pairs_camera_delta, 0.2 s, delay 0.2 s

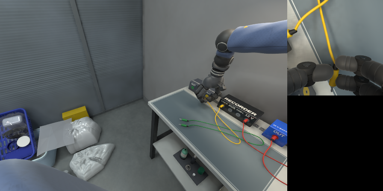R 375 30 739, -1 78 63, -99 6 -8, 2, tips 0 -14 158, 15 9 159, -15 11 160. Base. Camera 524, 0 -79 -61

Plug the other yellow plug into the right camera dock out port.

position x=-21 y=-17 z=+5 rotation rx=+2.2 ry=+26.7 rz=+29.3 grip=-2 thumb thumb_x=+0 thumb_y=+21 thumb_z=-15 index index_x=+0 index_y=-17 index_z=-11 middle middle_x=+0 middle_y=-19 middle_z=-11 | base forward=+0 left=+0 turn_left=+0.0
